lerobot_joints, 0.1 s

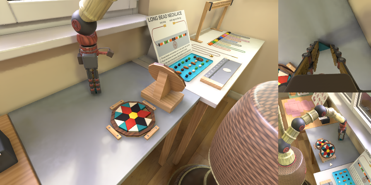R joints -43 49 21 66 0 44 -37, 562 488 789, 1 0 -100, 98 -18 1, 35. Torso joints 223. Camera 7 527 1202, 69 -33 -64, -39 -92 5
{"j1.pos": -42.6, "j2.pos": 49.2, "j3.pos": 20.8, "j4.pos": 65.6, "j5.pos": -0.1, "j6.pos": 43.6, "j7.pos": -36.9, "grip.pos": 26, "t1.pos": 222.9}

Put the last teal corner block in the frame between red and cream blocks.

{"j1.pos": -42.6, "j2.pos": 48.9, "j3.pos": 20.8, "j4.pos": 65.8, "j5.pos": -0.1, "j6.pos": 43.8, "j7.pos": -36.9, "grip.pos": 25, "t1.pos": 222.8}
